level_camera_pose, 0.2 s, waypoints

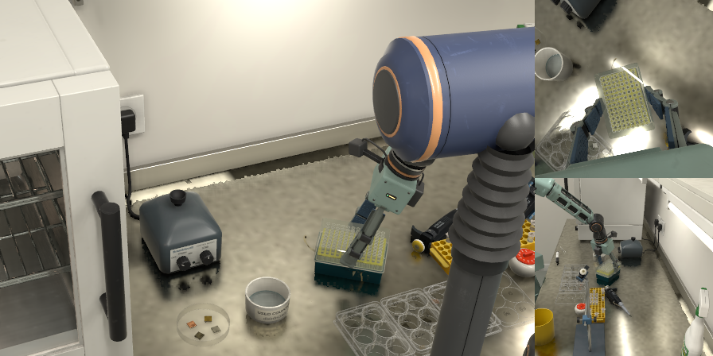R 207 1009 1211, -33 94 7, 21 0 98, 86. Camera 1068, 3 59 81, 100 -5 0
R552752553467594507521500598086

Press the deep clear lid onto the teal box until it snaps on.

R552753553466594507520499598115
